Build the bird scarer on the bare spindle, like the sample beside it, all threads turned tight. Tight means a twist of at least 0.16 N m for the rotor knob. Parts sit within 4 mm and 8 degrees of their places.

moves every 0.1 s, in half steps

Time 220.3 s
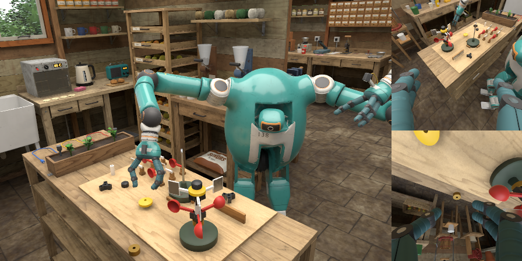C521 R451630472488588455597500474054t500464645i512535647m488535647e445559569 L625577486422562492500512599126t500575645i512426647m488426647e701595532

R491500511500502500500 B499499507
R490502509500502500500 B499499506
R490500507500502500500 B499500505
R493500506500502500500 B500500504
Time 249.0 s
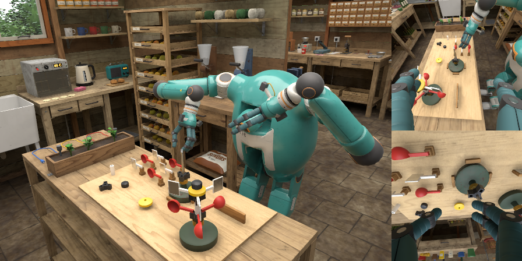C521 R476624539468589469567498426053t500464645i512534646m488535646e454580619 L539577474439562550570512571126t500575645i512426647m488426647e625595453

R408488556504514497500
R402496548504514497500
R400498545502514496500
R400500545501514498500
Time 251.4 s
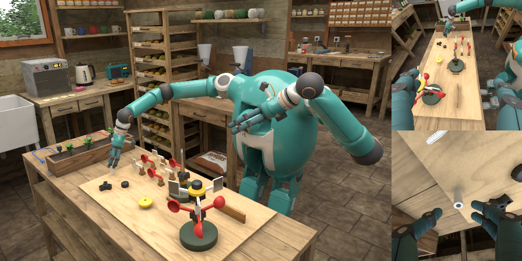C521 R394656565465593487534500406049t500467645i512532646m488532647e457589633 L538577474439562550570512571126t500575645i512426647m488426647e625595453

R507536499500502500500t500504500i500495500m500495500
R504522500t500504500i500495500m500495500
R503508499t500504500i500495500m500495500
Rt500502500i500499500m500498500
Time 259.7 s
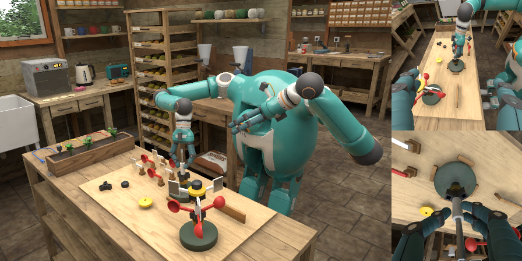C521 R481637518493595471595497469019t500481645i512516646m488518647e456589603 L538577474439562550570512571126t500575645i512426647m488426647e625595453

hold
hold
R500496500
R502480505
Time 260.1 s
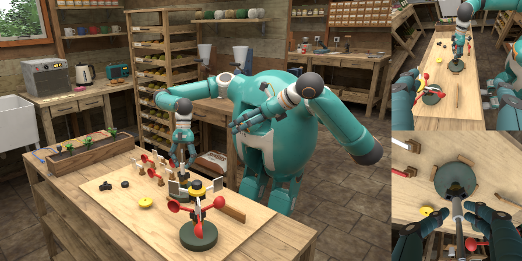C521 R481636518493595471595497469025t500478645i512520646m488521647e456588603 L538577474439562550570512571126t500575645i512426647m488426647e625595453

R502462513
R501446528500496500500
R501442546502490501500
R492470571505480503500
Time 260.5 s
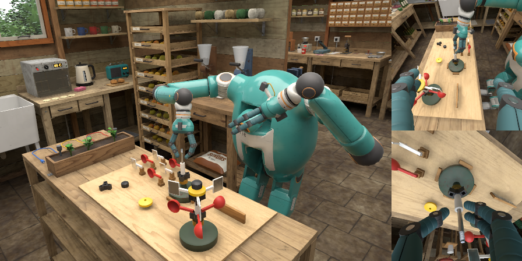C521 R481626524494595471596498472025t500478645i512520646m488521647e454582608 L539577474439562550570512571126t500575645i512426647m488426647e625595453

R485506589509470505500
R476526598509462505500
R469528599509458505500
R460528594509458505500
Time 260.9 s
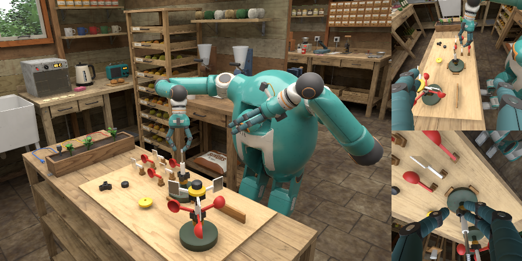C521 R477629545498597476600502498025t500478645i512520646m488521647e455579629 L538577474439562550570512571126t500575645i512426647m488426647e625595453

R450530587509458505500e524466596
R438532583507456504500
R431530579507456504500
R426530572507456504500
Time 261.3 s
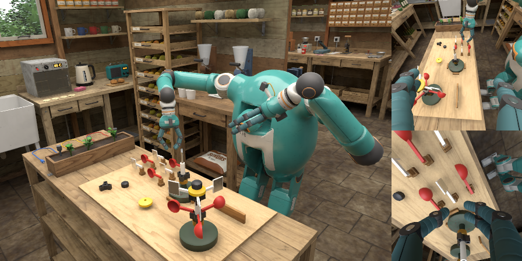C521 R465636563503598481595502530025t500478645i512520646m488521647e461572648 L539577474439562550570512571126t500575645i512426647m488426647e625595453

R419530564507456504500
R413530554505458503500
R408530547505460503500
R412538539505462503500
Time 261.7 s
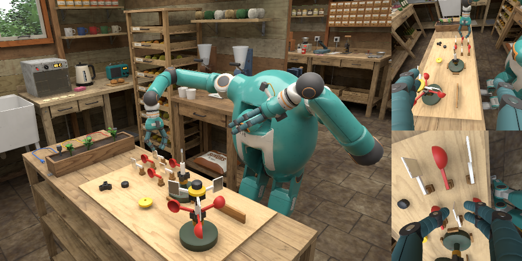C521 R447642575508599487582501558025t500478645i512520646m488521647e464571653 L539577474439562550570512571126t500575645i512426647m488426647e625595453

R425546531504468502500
R453548521502480501500
R480540508
R495524502
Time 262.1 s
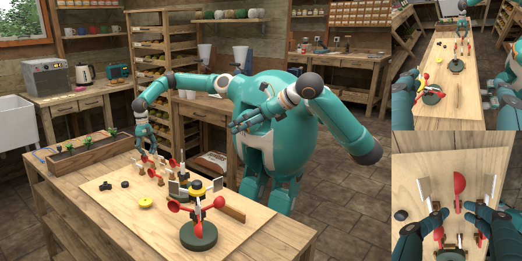C521 R436651580510599490572500570025t500478645i512520646m488521647e462577651 L538577474439562550570512571126t500575645i512426647m488426647e625595453

hold
hold
hold
R503514499t500501500m500498499
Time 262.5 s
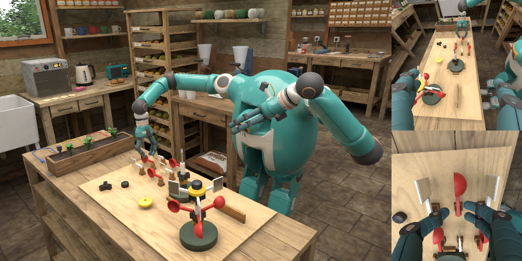C521 R436652580510599489572500570025t500478645i512520646m488521647e462577651 L538577474439562550570512571126t500575645i512426647m488426647e625595453

R505528498502498501500t500504499i500497500m500496499
R506534501t500501500i500500501m500499500
R506530501t500504499i500497499m500496499e499506497
R504518500t500500501i500499500m500500501
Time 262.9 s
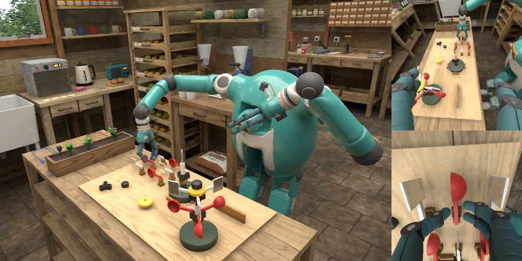C521 R437659580510599490571500570020t500481645i512519646m488518646e462580650 L538577474439562550570512571126t500575645i512426647m488426647e625595453

Rt500504499i500497499m500497499
R500502500t500499500i500500501m500500501
Rt500499500
Rt500502501i500498501m500497501
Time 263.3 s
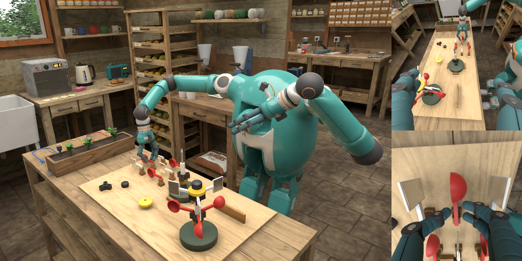C521 R437659580510599490571500570020t500481645i512518647m488518647e462580650 L538577474439562550570511571126t500575645i512426647m488426647e625595453

Ri500495500m500495500
Rm500494500
Rt500504501i500494500m500494500
Rt500505500i500495500m500494500
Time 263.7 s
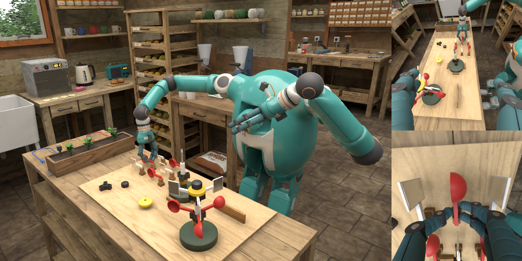C521 R437659580510599490571500570010t500485646i512513647m488511647e462580650 L538577474439562550570512571126t500575645i512426647m488426647e625595453

Rt500505500i500495500m500494500
Rt500506500i500494500m500494500
Rt500501500i500497500m500499500
Rt500507497i500496498m500494497
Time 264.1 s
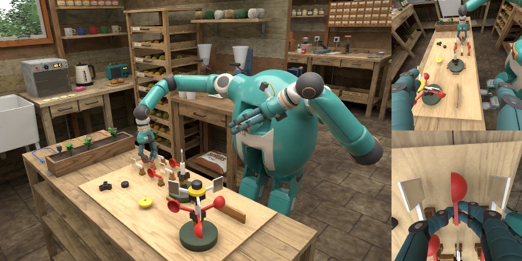C521 R437659580509599490571500570005t500487647i512510648m488509648e462580650 L538577474439562550570512571126t500575645i512426647m488426647e625595453

Rt500512494i500492496m500490495
Rt500517491i500489494m500487493
hold
Ri500488495m500487494
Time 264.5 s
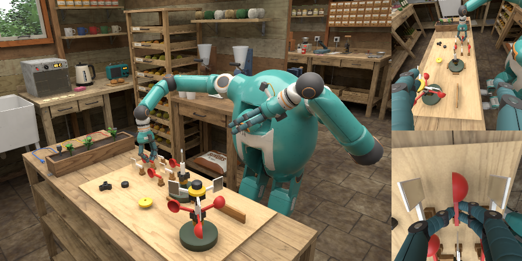C521 R437659580510599490571500570003t500489645i512509646m488509647e462580650 L538577474439562550570512571126t500575645i512426647m488426647e625595453

Rt500515493m500486494
hold
R500498500
R500486500
R500472500
R500460500
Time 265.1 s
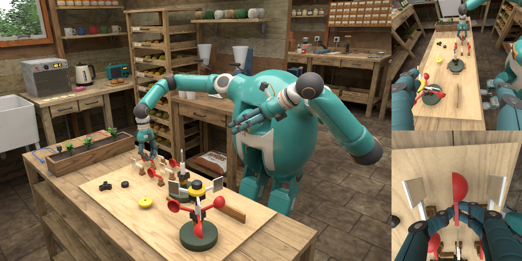C521 R437656580509599490571500570003t500489645i512509647m488509647e462578650 L538577474439562550570512571126t500575645i512426647m488426647e625595453

R503452495
R520452470
R537456443
R548464421502500501500
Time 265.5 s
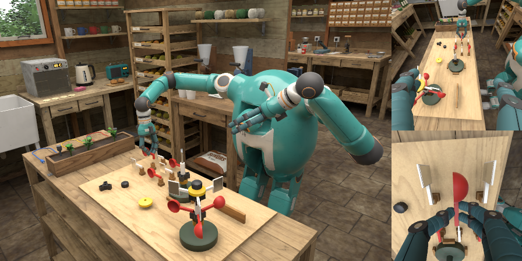C521 R441647574509599490571500570003t500489645i512509647m488508647e461576648 L538577474439562550570512571126t500575645i512426647m488426647e625595453

R554470413504500502500
R558472411504500502500
R554474413504500502500
R554474413e481512416
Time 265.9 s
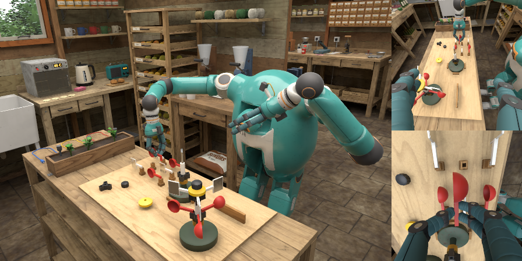C521 R452640555507599493571500570003t500489645i512509647m488508647e456581633 L538577474439562550570512571126t500575645i512426647m488426647e625595453

R554474413502500501500e486506411
R556476414502500501500
R552480419501500503500
R540498442502500501500
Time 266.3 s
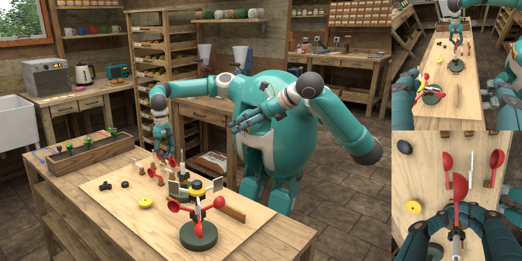C521 R464636537505600494571500570003t500489645i512509647m488508647e454583614 L539577474439562550570512571126t500575645i512426647m488426647e625595453

R528510465
R513512484
hold
hold
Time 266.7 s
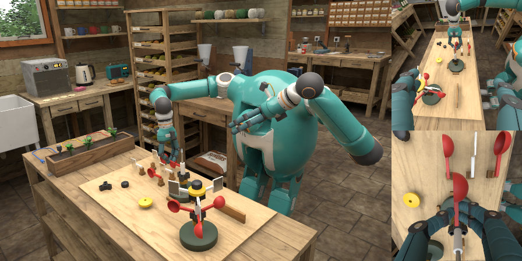C521 R467637532505600495571500570003t500489645i512509647m488508647e454585609 L538577474439562550570512571126t500575645i512426647m488426647e625595453

hold
R511502488503496499500
R522506475504494497500
R527510469506492497500
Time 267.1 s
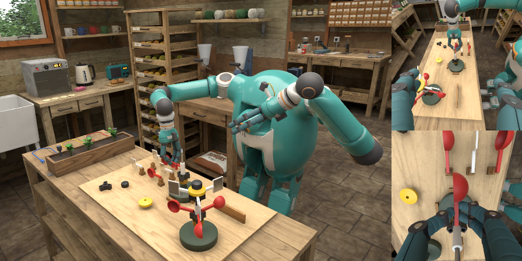C521 R470638529507600497569498572003t500489645i512509647m488508647e455585605 L538577474439562550570512571126t500575645i512426647m488426647e625595453

R524512472506494497500
R516514483
R505518496
R502524501500502500500
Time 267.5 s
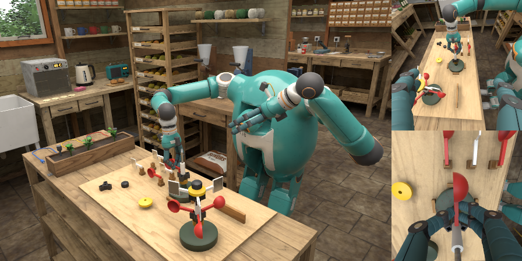C521 R473642526508600499568495573003t500489645i512509647m488508647e456588599 L538577474439562550570512571126t500575645i512426647m488426647e625595453

R502522501498504499500
R502514501
hold
hold
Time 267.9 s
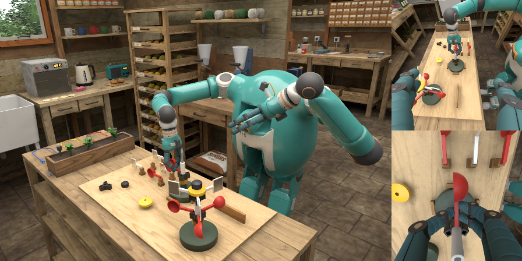C521 R473644526508600498569495572003t500489645i512509647m488508647e456589600 L539577474439562550570512571126t500575645i512426647m488426647e625595453

Ri500487494
Rt500507497i500493497m500493497
Rt500499500i500499500m500499500
Rt500499500i500502500m500502500
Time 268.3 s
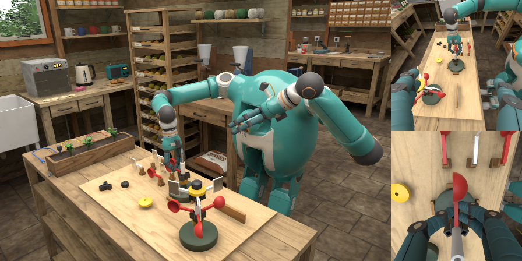C521 R473644526508600499569495572005t500487646i512510647m488509647e456589600 L538577474439562550570512571126t500575645i512426647m488426647e625595453

Rt500498500i500503500m500503500
Rt500497500i500504500m500504500
Rt500492500i500508500m500510500
Rt500492500i500508500
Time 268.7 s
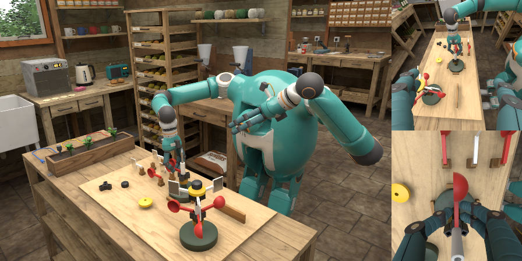C521 R473644526508600499569495572016t500483646i512515647m488515647e456589600 L538577474439562550570512571126t500575645i512426647m488426647e625595453

Rt500495500
Rt500498500
hold
R500490500
R500470500
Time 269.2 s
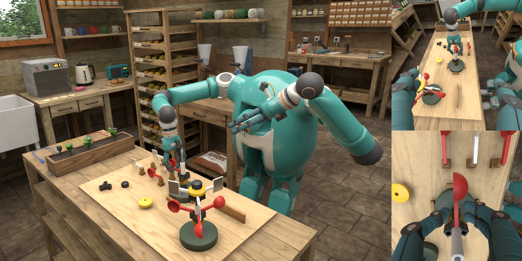C521 R473643526508600499569495572024t500479646i512520647m488520647e456589600 L538577474439562550570512571126t500575645i512426647m488426647e625595453

R499450511
R498436530500502500500
R498436555498502499500
R500452581494502499500
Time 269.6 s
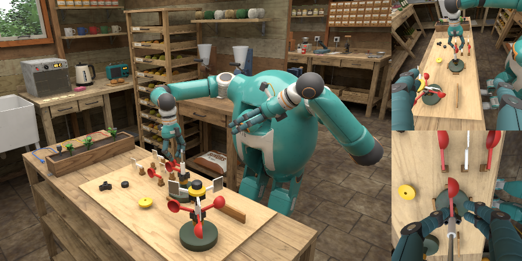C521 R473631532508600498570496572024t500479646i512520647m488520647e455583606 L539577474439562550570512571126t500575645i512426647m488426647e625595453

R500476599494502499500e496470611
R500500604495502497500e506472618
R500528595495502497500
R500556581496502498500
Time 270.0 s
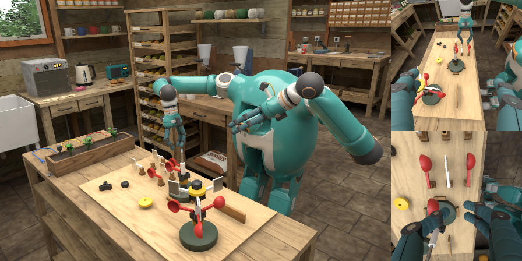C521 R473630553509599492571499571024t500479646i512520647m488520647e455578631 L539577474439562550570512571126t500575645i512426647m488426647e625595453

R500576565496502500500
R501588550
R500580534498500499500
R500562518
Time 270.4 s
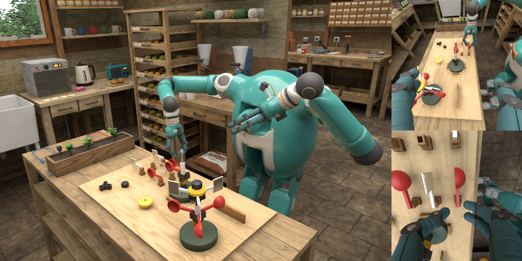C521 R474647565510599490571500570024t500479646i512520647m488520647e459580644 L538577474439562550570512571126t500575645i512426647m488426647e625595453

R497536505
R500516500
hold
hold
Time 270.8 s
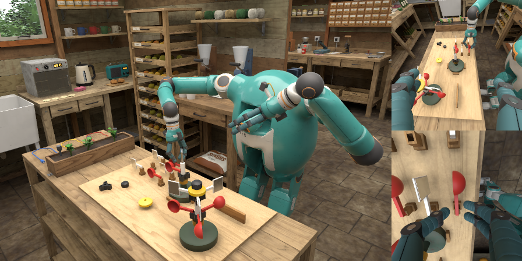C521 R473652566510599490571500570024t500479646i512520647m488520647e459582644 L538577474439562550570512571126t500575645i512426647m488426647e625595453

hold
R500514500t500503499i500497499m500497499
R500528500t500506498i500495498m500495498
R501536503t500502499i500498499m500498499
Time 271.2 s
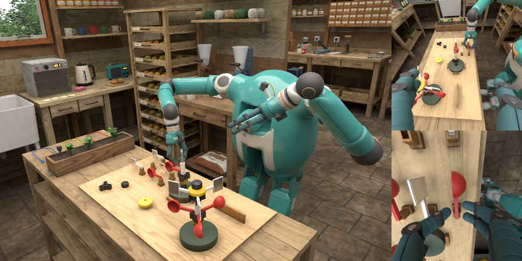C521 R474656566510599490571500570018t500483645i512517646m488517646e459584644 L538577474439562550570512571126t500575645i512426647m488426647e625595453

R501530503t500499500
R500518500t500498501i500501501m500501501
Ri500501501
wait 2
Rt500504500i500496500m500496500
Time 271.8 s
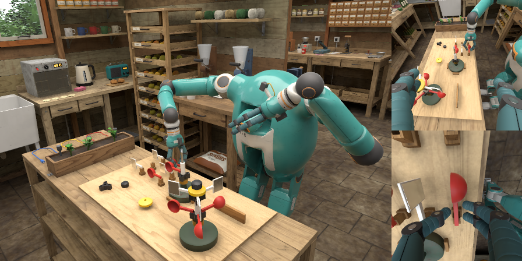C521 R474659566510599490571500570020t500481645i512518647m488518647e459586644 L538577474439562550570512571126t500575645i512426647m488426647e625595453

Ri500495500m500495500
Rt500505500i500495500m500495500
Rt500504500i500495500m500495500
Rt500504500i500495500m500495500
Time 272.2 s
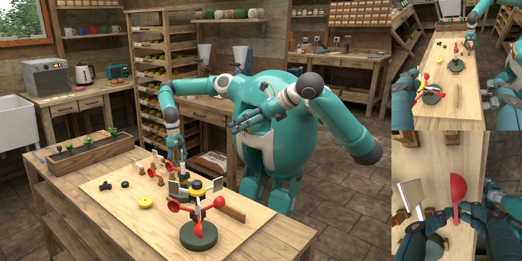C521 R474659566510599490571500570010t500486645i512513647m488513647e459586644 L538577474439562550570512571126t500575645i512426647m488426647e625595453

Rt500504500i500495500m500495500
Rt500505500i500495500m500495500
Rt500501500i500499500m500499500
Rt500506497i500495497m500495497
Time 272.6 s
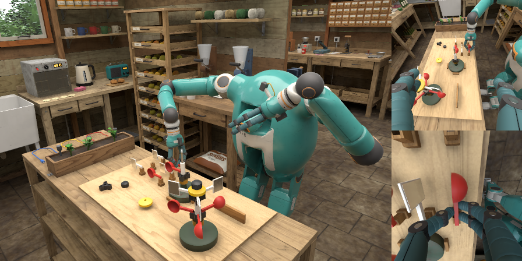C521 R474659566510599490571500570006t500488646i512510647m488510647e459586644 L538577474439562550570512571126t500575645i512426647m488426647e625595453

Rt500511494i500491495m500491495
Rt500515492i500488494m500488494
Rt500514493i500489495m500489495
hold
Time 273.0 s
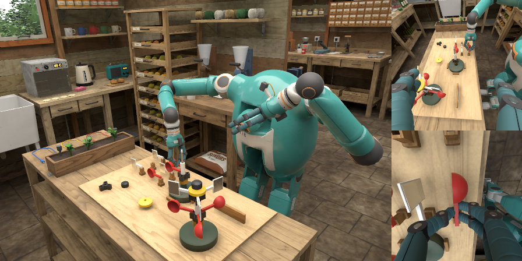C521 R474659566510599490571500570003t500489645i512509646m488509646e459586644 L538577474439562550570512571126t500575645i512426647m488426647e625595453

hold
R500486500
R500468500
R501452498500504500500
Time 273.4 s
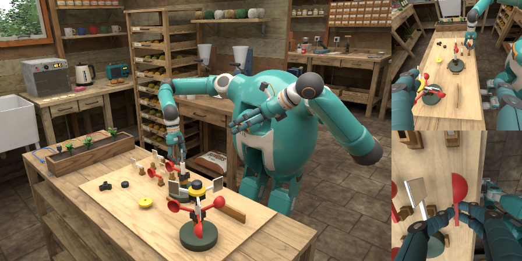C521 R474655566510599490572500570003t500489645i512509646m488509646e459584644 L538577474439562550570512571126t500575645i512426647m488426647e625595453

R506446492500512500500
R523454474505538498500
R537464451509568496500
R548472439511584497500
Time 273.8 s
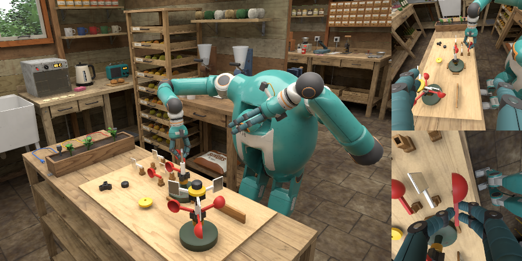C521 R479646559507599491591497541003t500489645i512509646m488509646e457583638 L538577474439562550570512571126t500575645i512426647m488426647e625595453

R550476434511590497500e482522405
R550478434508592497500
R550478436507594499500
R551480437507594499500
